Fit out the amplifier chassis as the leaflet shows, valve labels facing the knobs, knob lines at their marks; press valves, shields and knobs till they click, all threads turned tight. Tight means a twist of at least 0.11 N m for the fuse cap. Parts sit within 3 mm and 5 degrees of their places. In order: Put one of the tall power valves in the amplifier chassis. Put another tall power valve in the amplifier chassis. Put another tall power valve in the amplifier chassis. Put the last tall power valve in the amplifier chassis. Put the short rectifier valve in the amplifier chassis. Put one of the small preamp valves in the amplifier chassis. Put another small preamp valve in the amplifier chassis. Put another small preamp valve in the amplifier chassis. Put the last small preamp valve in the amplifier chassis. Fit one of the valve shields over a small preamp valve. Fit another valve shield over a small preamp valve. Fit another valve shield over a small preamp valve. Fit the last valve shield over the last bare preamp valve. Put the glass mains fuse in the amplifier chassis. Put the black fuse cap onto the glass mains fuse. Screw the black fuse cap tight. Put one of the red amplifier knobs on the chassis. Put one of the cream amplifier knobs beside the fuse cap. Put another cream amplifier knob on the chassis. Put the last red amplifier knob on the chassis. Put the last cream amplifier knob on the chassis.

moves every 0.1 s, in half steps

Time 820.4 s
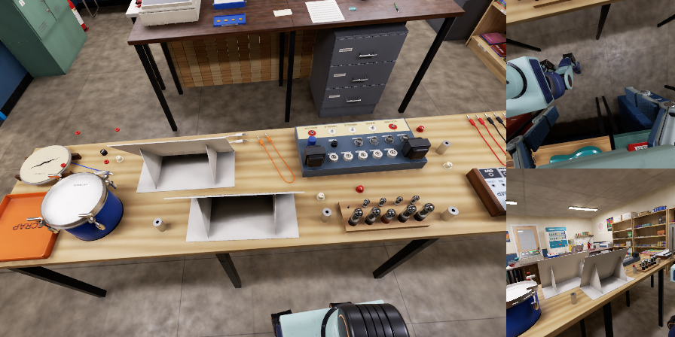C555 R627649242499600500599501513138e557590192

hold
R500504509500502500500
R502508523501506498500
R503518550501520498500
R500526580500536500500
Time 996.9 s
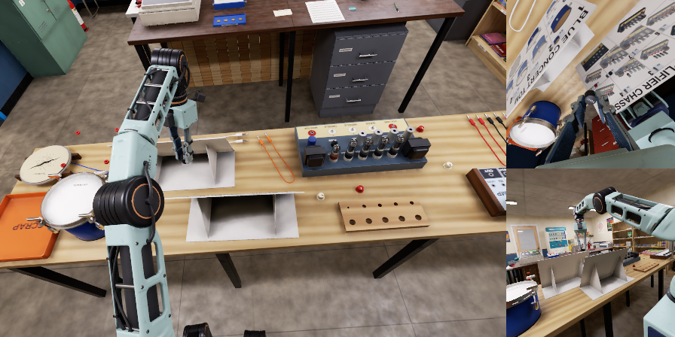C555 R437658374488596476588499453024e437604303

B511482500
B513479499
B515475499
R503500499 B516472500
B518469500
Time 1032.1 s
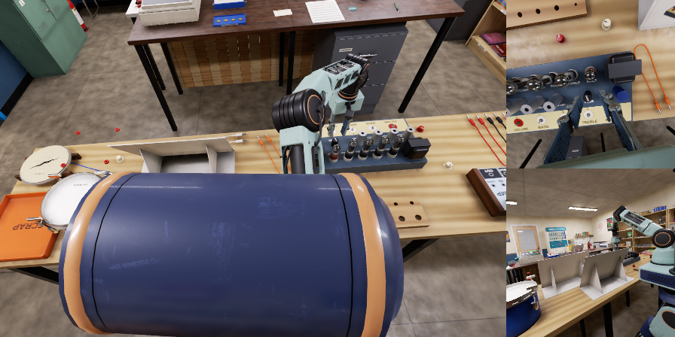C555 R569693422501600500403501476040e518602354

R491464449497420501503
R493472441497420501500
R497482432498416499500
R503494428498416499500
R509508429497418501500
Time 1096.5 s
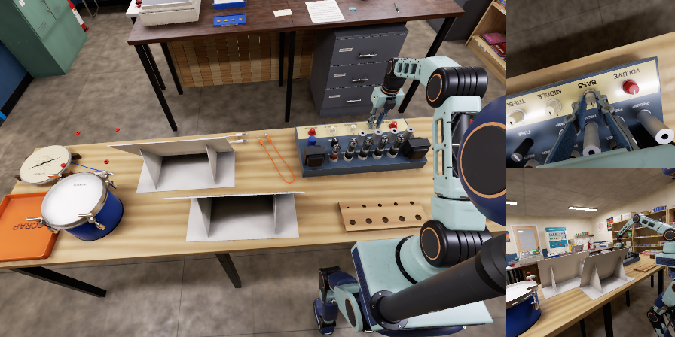C555 R619716452500600501600500504021e610605375

R499502502
hold
hold
hold
hold
hold
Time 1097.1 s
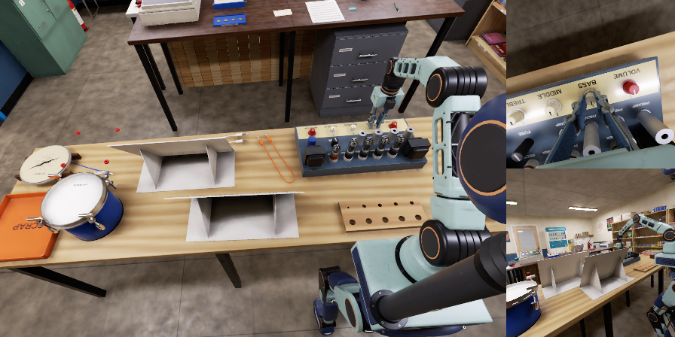C555 R619716452500600500600500504021e610605375

R500502500500500500519
R498502499
hold
R500500500
hold
hold
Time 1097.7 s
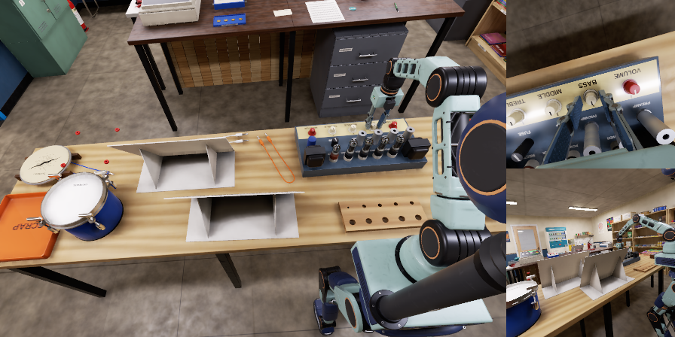C555 R619716452500600500600500504040e610605375

R500482500
R500460500
R497428496
R495406491500502500500
R489392486
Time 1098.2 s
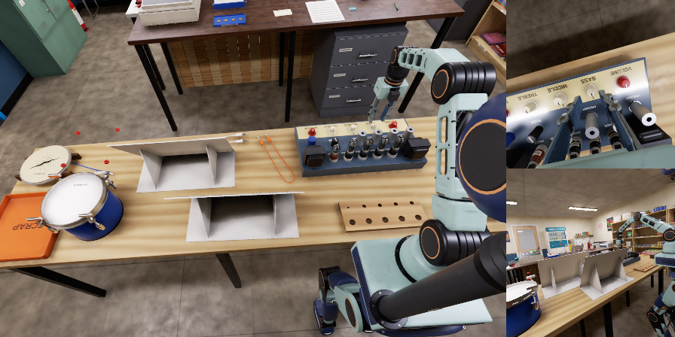C555 R619702451500600500600500503040e610599370

R486388482
R484390481
R486400482500500500540
R489424486500500500540
R493450492498500499540
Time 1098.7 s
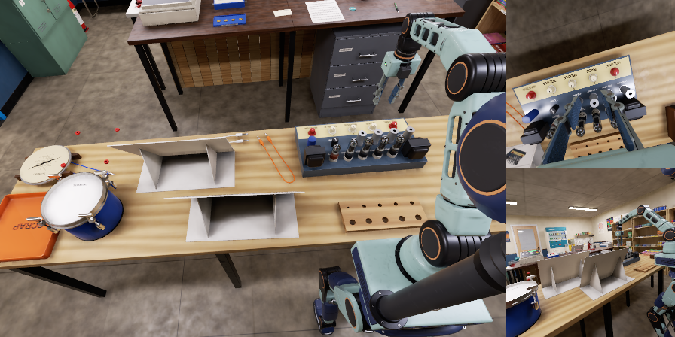C555 R615675447500600501600500503053e608588360

R497478496497500501540
R500496500497500501534
hold
R499502502500500500500
R500500500
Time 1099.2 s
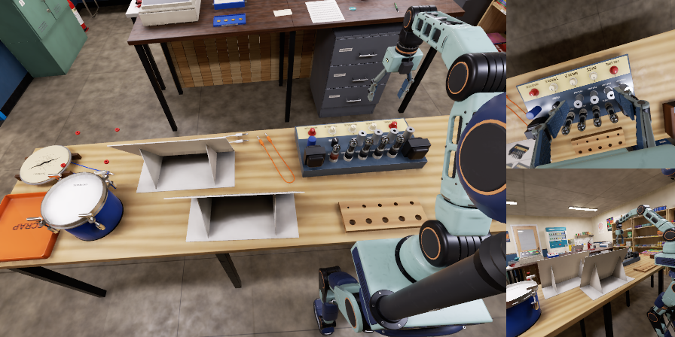C555 R615672446500600500600500503100e608588360

hold
R500500500
hold
hold
hold
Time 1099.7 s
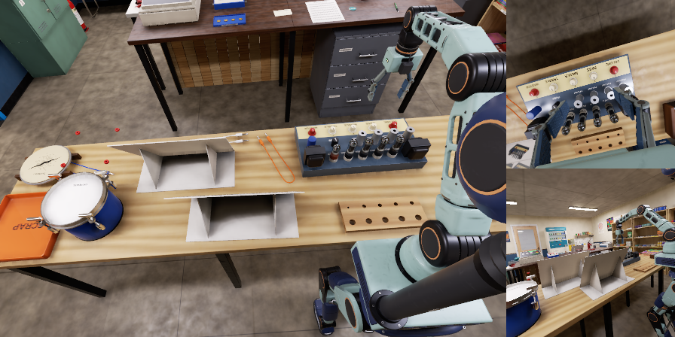C555 R615672446500600500600500503100e608588360

hold
hold
hold
hold
hold
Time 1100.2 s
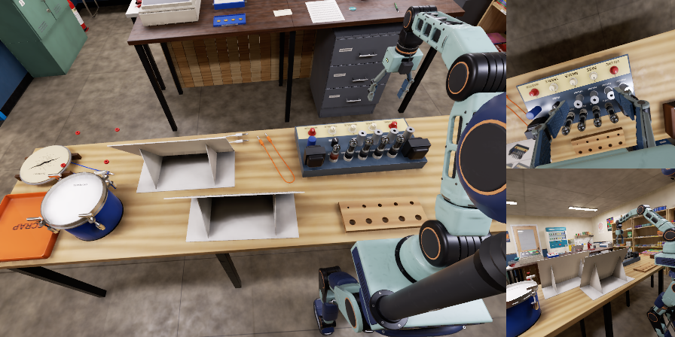C555 R615672446500600500600500503100e608588360

done
